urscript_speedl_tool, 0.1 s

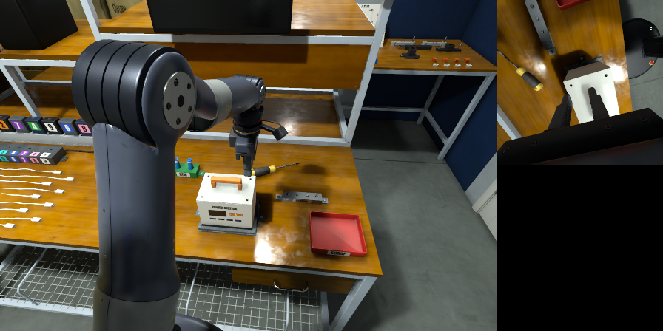R -13 507 537, -1 100 -1, -12 -1 -99, 32. Base. Camera 710, -2 68 73, 100 3 0

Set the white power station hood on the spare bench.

speedl(in_tool([-0.183, 0.067, 0.026, 0.00, 0.00, 0.00]), a=5)
rq_move(182)
set_base([0.000, 0.000, 0.00])
